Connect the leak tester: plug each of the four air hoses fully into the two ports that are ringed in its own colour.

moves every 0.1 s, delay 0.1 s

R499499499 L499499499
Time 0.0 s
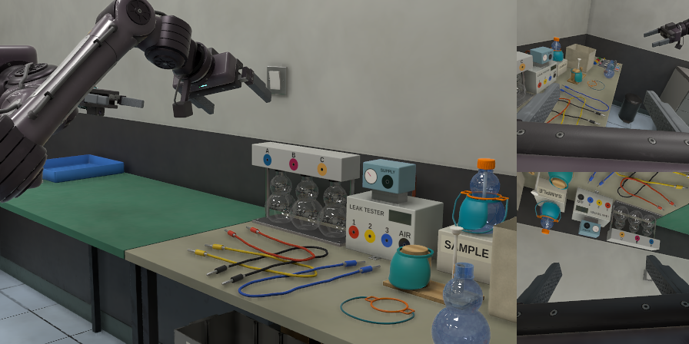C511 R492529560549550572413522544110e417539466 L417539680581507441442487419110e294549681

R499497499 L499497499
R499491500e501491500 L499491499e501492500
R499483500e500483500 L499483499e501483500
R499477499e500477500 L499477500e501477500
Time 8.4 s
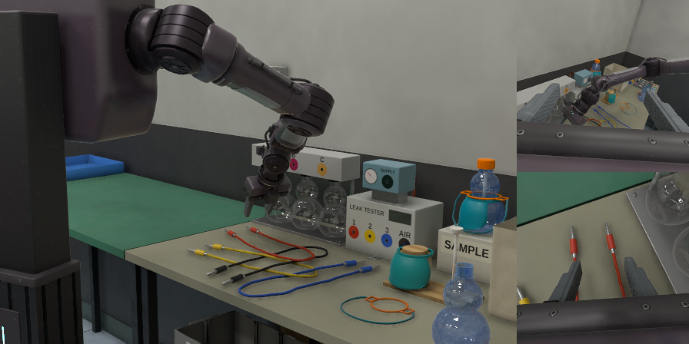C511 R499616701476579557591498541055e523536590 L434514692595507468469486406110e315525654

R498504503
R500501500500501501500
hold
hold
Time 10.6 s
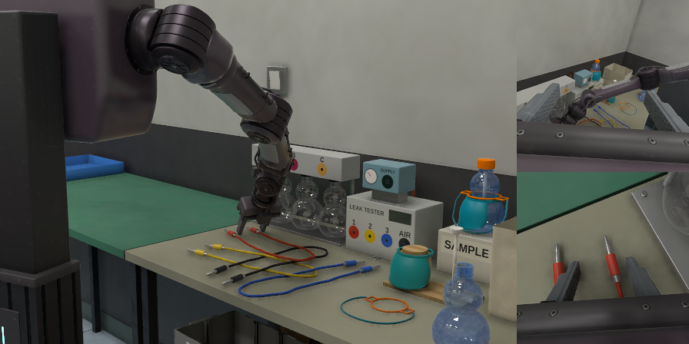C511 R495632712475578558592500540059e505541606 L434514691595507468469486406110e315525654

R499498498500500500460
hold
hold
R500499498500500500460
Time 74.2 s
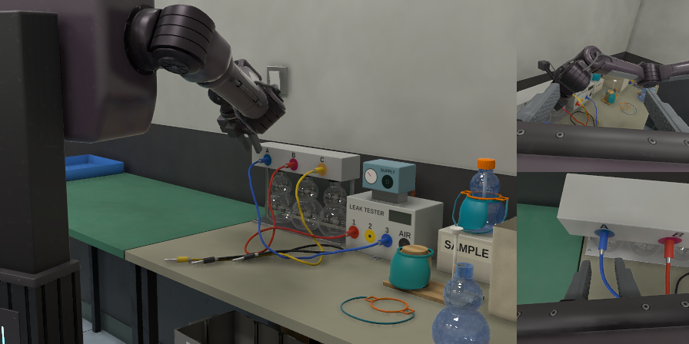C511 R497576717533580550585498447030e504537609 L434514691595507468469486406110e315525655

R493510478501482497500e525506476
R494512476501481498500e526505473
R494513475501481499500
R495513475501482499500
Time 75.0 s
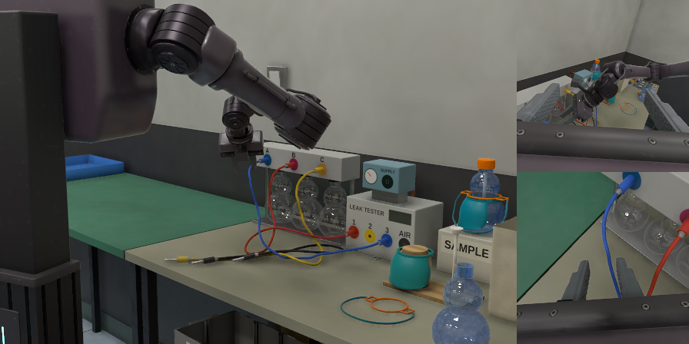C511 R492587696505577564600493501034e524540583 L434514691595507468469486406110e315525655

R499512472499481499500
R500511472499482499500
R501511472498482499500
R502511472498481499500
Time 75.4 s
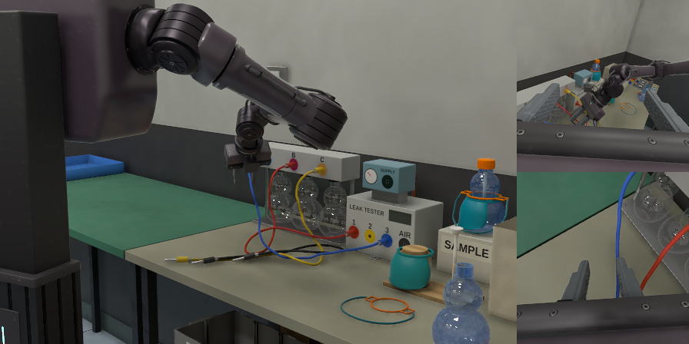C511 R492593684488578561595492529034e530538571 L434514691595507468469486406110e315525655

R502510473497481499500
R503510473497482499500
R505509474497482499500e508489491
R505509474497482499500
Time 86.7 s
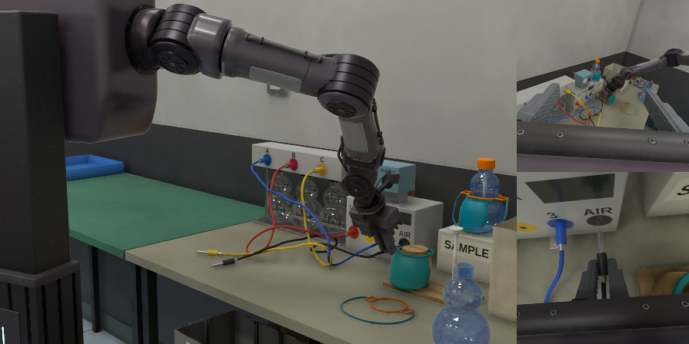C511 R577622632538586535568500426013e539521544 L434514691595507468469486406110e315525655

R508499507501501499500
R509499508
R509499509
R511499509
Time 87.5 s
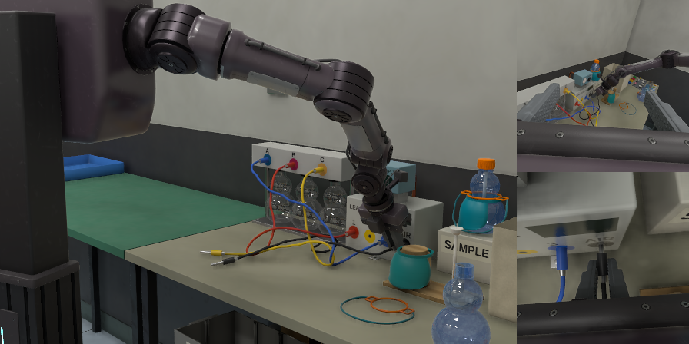C511 R583622637538586534567500426013e538524552 L433514691594507468469487406110e316525655

R518499515
R519499516
R517499514
hold
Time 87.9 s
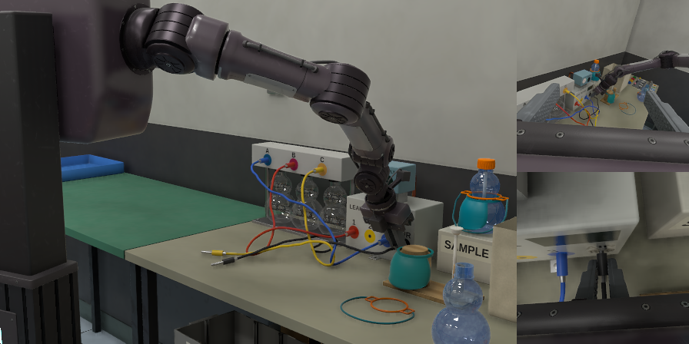C511 R585622639538586533567499426013e538525554 L433514691595507468469487406110e316525655

hold
R505498504
R500499500502501499518
R499499499
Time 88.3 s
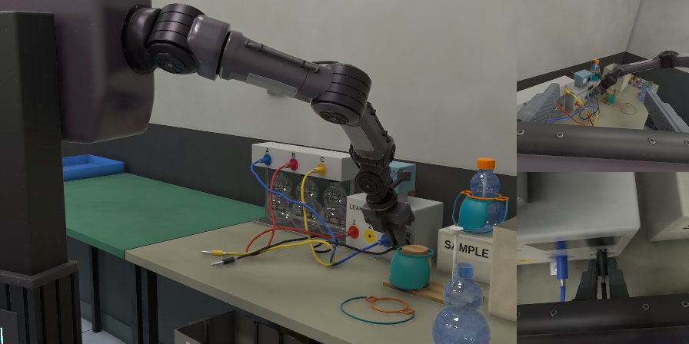C511 R585622639538586534567499426013e539524553 L434514691595507468469486406110e316525655

hold
hold
R499498500
R498499499
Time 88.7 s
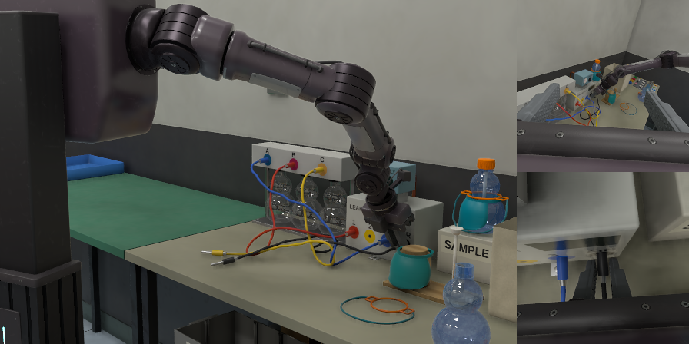C511 R585622639539586534567500425030e539524552 L434514691595507468469487406110e315525655

hold
hold
hold
hold
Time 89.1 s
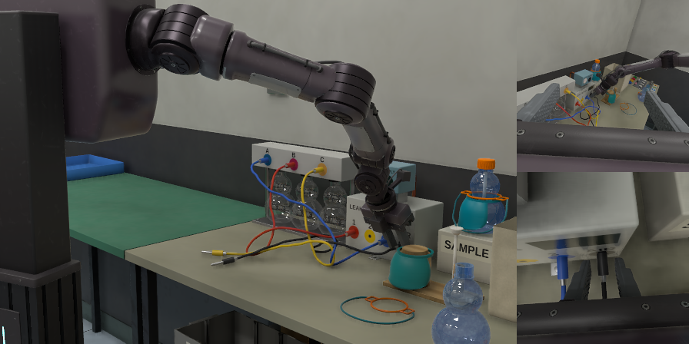C511 R585622639539585535566500425031e539524551 L434514691595507468469487406110e315525655

hold
R495489495
R489479491500498500500
R484473491501492500500
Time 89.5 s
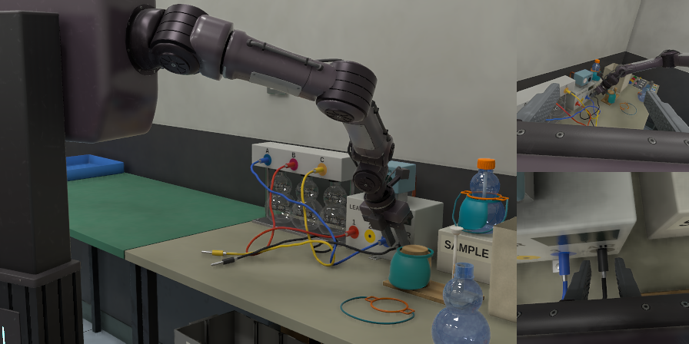C511 R583618637539585535567500426031e539521548 L434514691595507468469486406110e315525655

R478473492500486500504
R472476495500483500500
R468480499500481500500
R466486503500481500500
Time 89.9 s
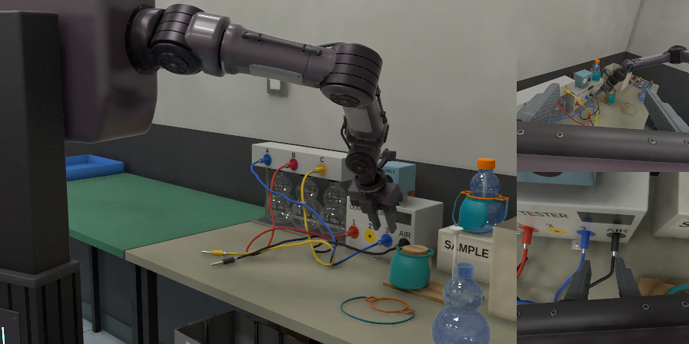C511 R571607635529585543583500445033e539514538 L434514691594507468469487406110e315525655

R465490505500481500500
R464493505501481500500
R463495506501481500500
R462498507500481500500
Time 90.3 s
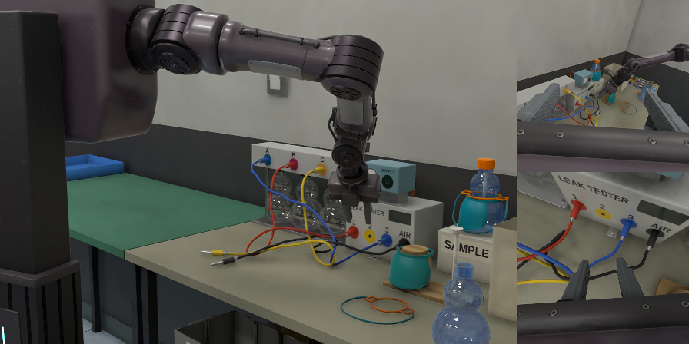C511 R556604638516585550596500471035e539512534 L434514691595507468469486406110e315525655

R462500509500481500500
R462501509500481500500e502502509
R463502509500481500500
R463502510500481500500
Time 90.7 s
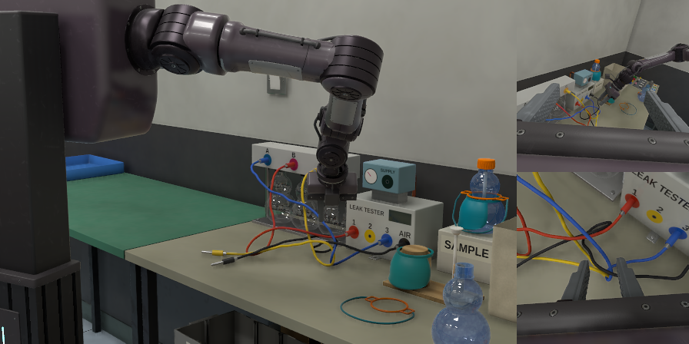C511 R540605642501585553600499499035e539513537 L434514691595507468469486406110e315525655

R463505509500481500500
R464505509500481500500
R464505509500481500500
R465504510499481500500
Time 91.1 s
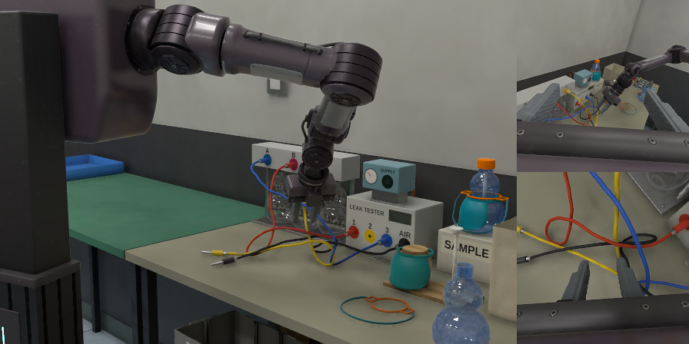C511 R524607646486585551596499528035e540516543 L434514691595507468469487406110e315525655

R466505510499481500500
R467505510500481500500
R468505509500482499500
R468505509499482499500e499505528
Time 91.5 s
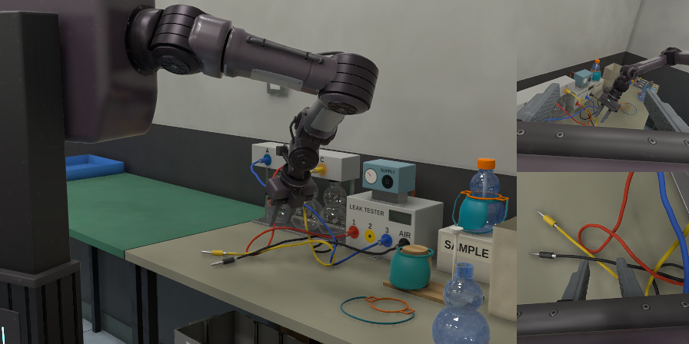C511 R509610651473586544584499555035e540521552 L434514691595507468469486406110e315525655

R469505508499481500500e498505530
R472504508499481500500
R473505507499481499500
R475504507500481499500
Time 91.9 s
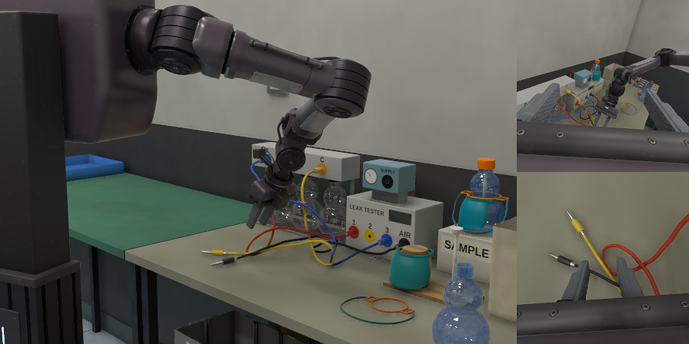C511 R496612655462587533565499576035e538523564 L434514691595507468469486406110e315525655

R476504506499481500500
R479504505499482500500
R482505504500482499500
R486505502500484499500
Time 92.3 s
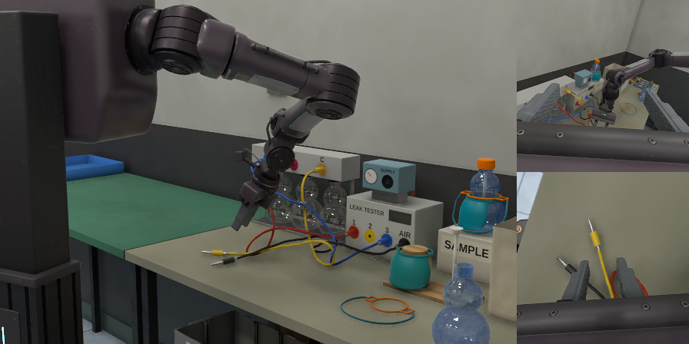C511 R487614658455587520540500591035e535525576 L434514691595507468469486406110e315525655

R490504501499486500500
R495504500500490500500
R497503499500493500500
hold
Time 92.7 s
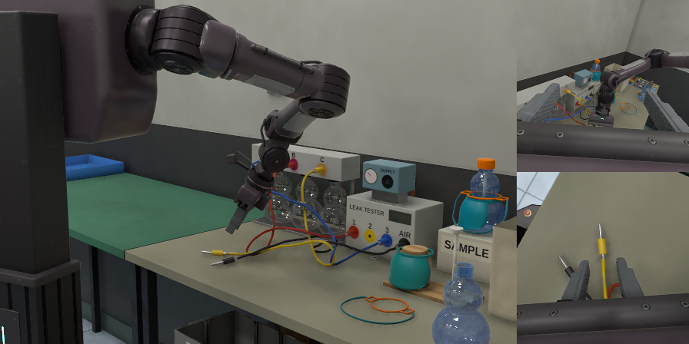C511 R484616658452587512525500597035e532525583 L434514691595507468469486406110e315525655

R500499498500499500500
hold
R500500499
R499502500
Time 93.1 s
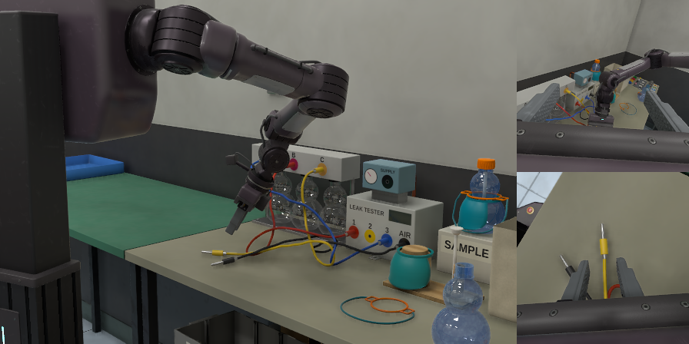C511 R484616658452587511524500597035e532525583 L434514691595507468469486406110e315525655

R494510501
R489519502500500499500
R486525502
R486526503
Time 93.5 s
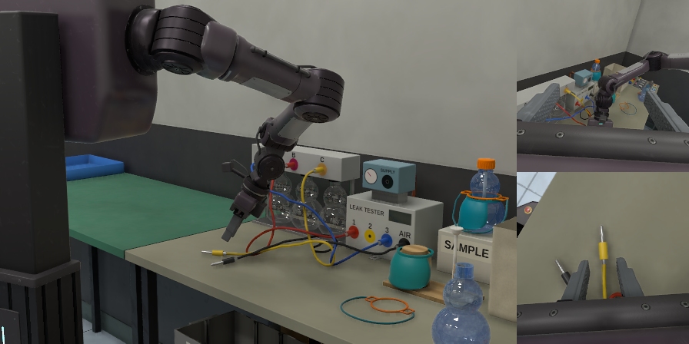C511 R480624660453588511524501597035e529529587 L434514691595507468469486406110e315525655

R488523502501500500500
R490517501
R495509500
hold
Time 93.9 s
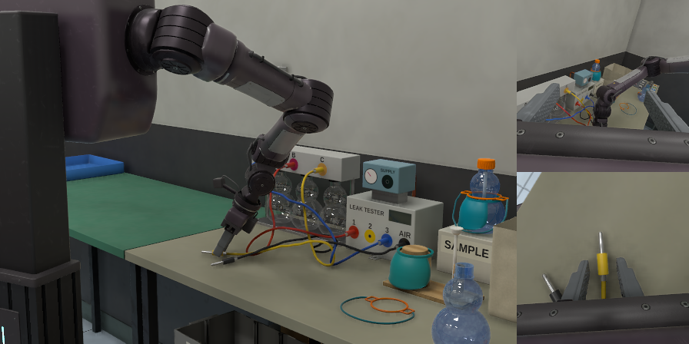C511 R475632661453587511524500597035e525533589 L434514691595507468469486406110e315525655

hold
R500499499500500500466
hold
hold
hold
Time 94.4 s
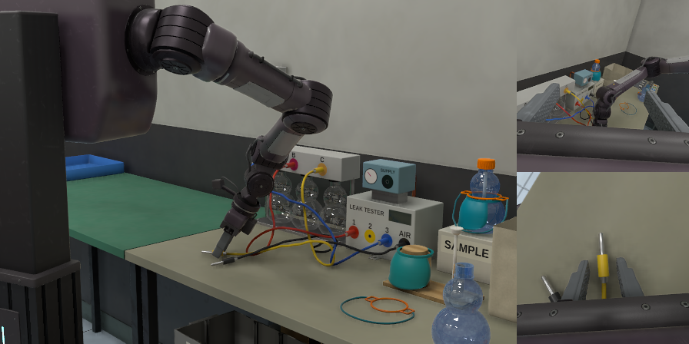C511 R475632661453587511524500597035e525533590 L434514691595507468469486406110e315525655

hold
hold
hold
hold
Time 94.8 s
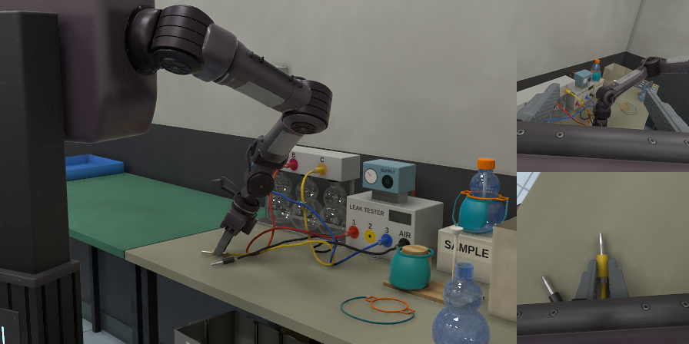C511 R475632661453587511524500597013e525533590 L434514691595507468469486406110e315525655

R501487499500502500500e504492499
R502475499500504500500
R505466499501509500500
R509462498501514500500
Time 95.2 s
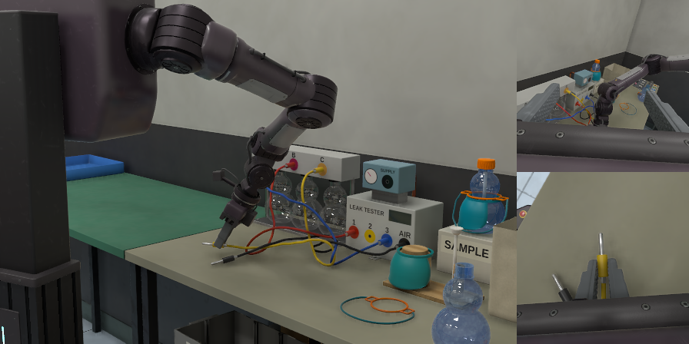C511 R476623661454587515531500595013e529529585 L434514692595507468469486406110e315524654

R516460497500517501500
R522462496500519501500
R528465495500519501500
R533467495500518501500
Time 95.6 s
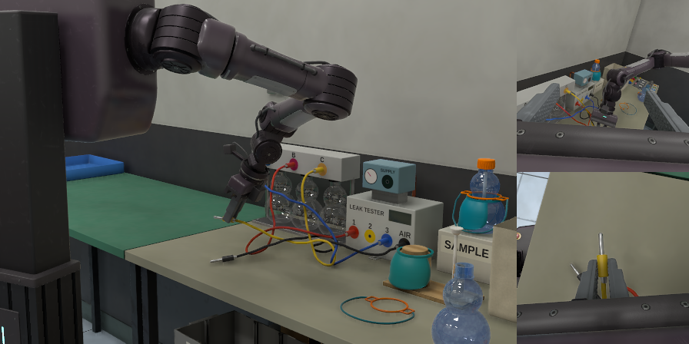C511 R485606660459587528556500583013e536524572 L434514691595507468469486406110e315524654

R537470494501518501500
R540473493501519501500
R543476492500519501500e507484473
R545480492500519500500
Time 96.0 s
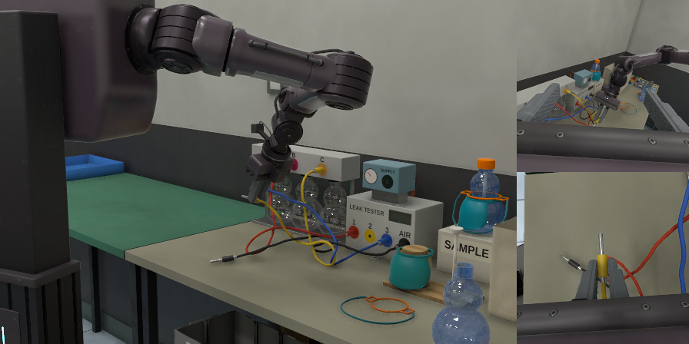C511 R503594657468586539577500564013e540517559 L434514691595507468469486406110e315524655

R546484492500519500500
R547488491500518500500
R547493491500518500500
R547497492500519500500
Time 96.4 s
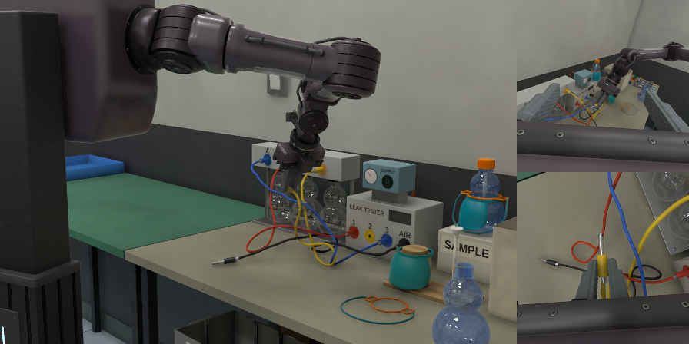C511 R524589654480586547592500540013e541513548 L434514691595507468469486406110e315525655

R544502491500519500500
R542506491500519500500
R538512492499519499500
R534516493499519499500
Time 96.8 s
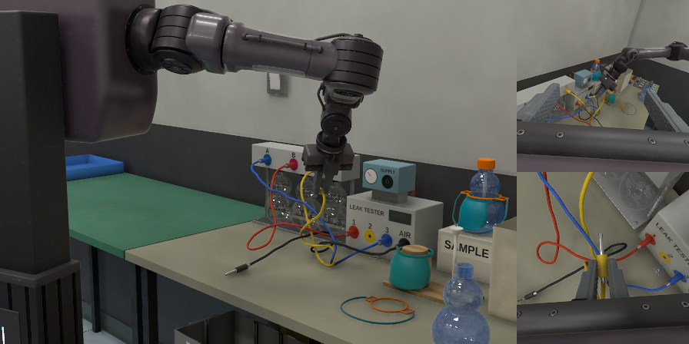C511 R542592651494586550599501511013e541512543 L434514691595507468469487406110e315525655

R529520494499518499500
R524524494499518500500
R518527495499519500500e500507508
R514527497499519499500
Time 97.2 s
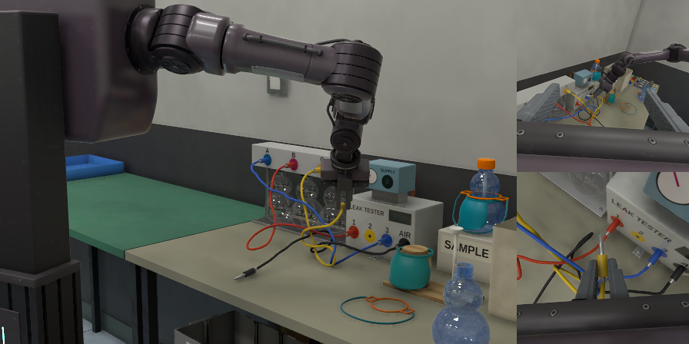C511 R554602648508587548599501483013e540515545 L434514691595507468469486406110e315525655

R509526498499519499500
R505527498499519500500
R503524499500518500500
R502521500500518500500
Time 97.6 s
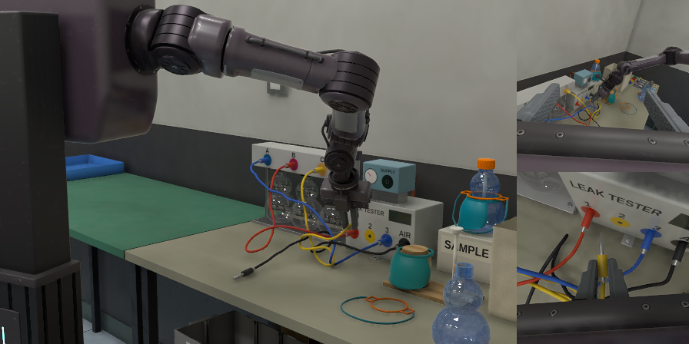C511 R557614648521588543590500456013e540520549 L434514691595507468469486406110e315525655

R501517501499519500500
R500513501499518499500
R501508501500516499500
R502505501500514500500
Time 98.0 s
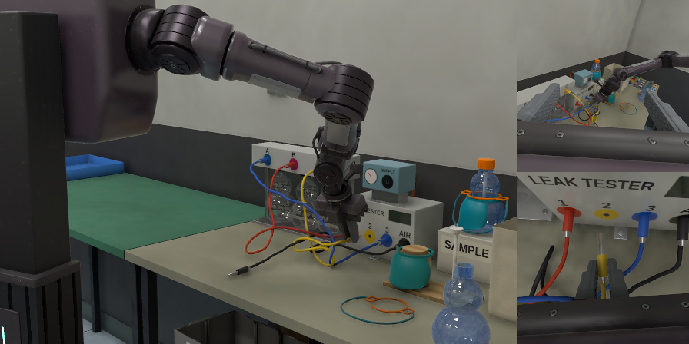C511 R558620649532588535575499433013e538526555 L434514691595507468469486406110e315525655

R505502503500510500500
R506500506500505500500
R505499504
hold
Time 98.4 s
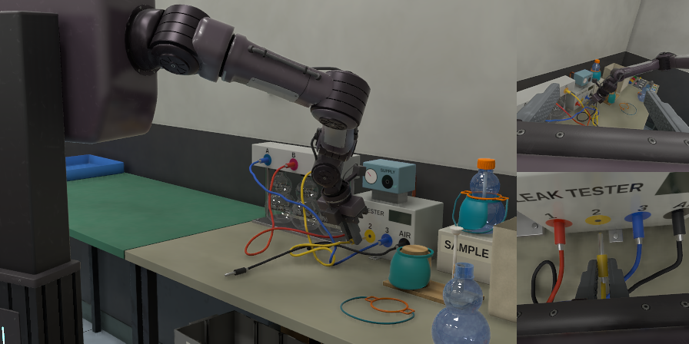C511 R560621651535588532568500426013e537528559 L434514691595507468469486406110e315525655

hold
hold
R502499502
R504499506501501500500
R507499508
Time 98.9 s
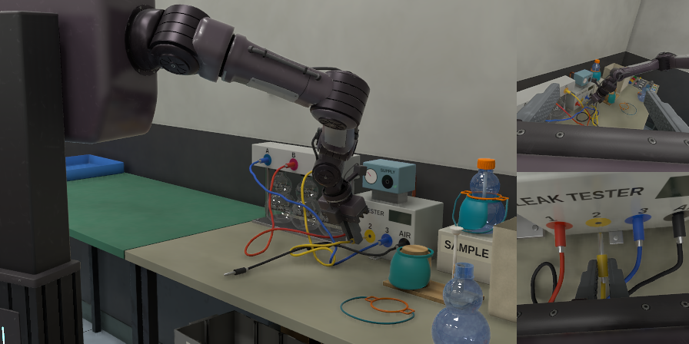C511 R561621652535588532568500426013e537528560 L434514691595507468469487406110e315525655

R509500508
R510499509
R510499509e498499514
R511499509
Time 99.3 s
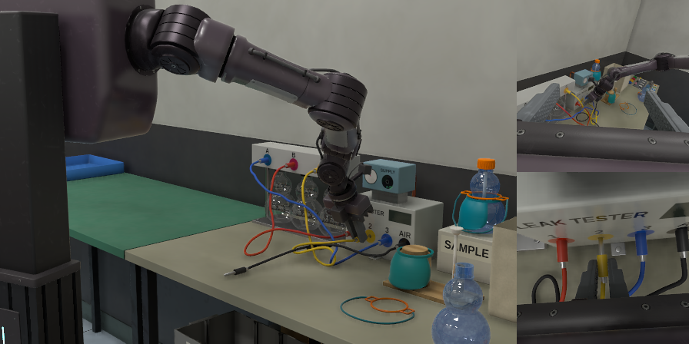C511 R564621655535588532567500426013e536528564 L434514691595507468469486406110e315525655

R515499513
R516499514
R516498514
R518499515
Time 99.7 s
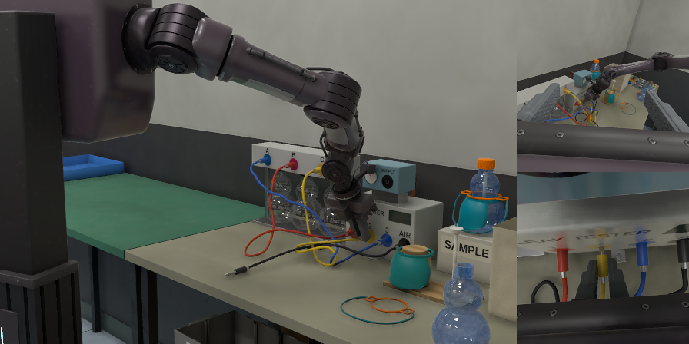C511 R566621657533589530568499426013e535529568 L433514690594507468469487406110e316525655

R519499516
R514499512
hold
hold
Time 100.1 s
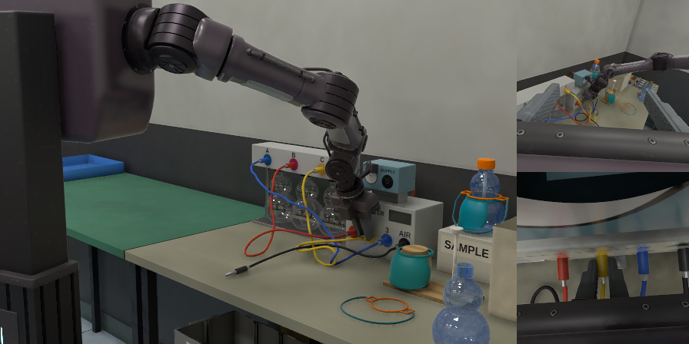C511 R568621659533590530568499426013e535529570 L433514691595507468469487406110e316525655

hold
R506498504
R500498500504501497518
R499498499
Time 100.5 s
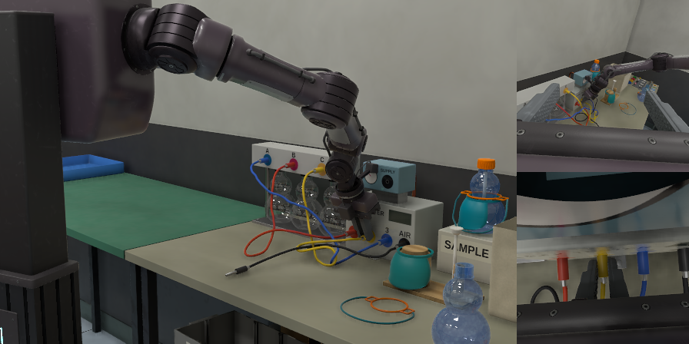C511 R568621659534589530568499426013e536529568 L434514691595507468469486406110e316525655

hold
hold
hold
hold
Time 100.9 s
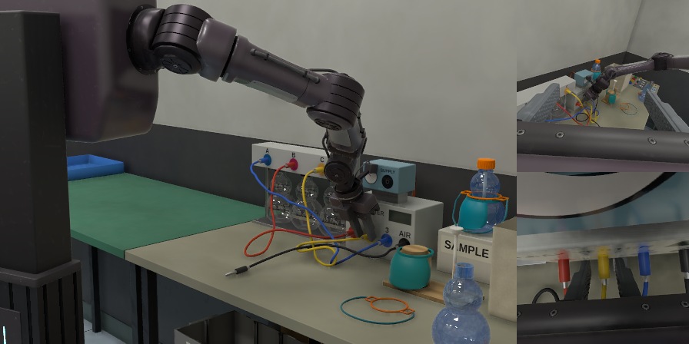C511 R568621659535588532567500426031e536529566 L434514692595507468469487406110e315524655

R499499498500500500500
hold
hold
hold
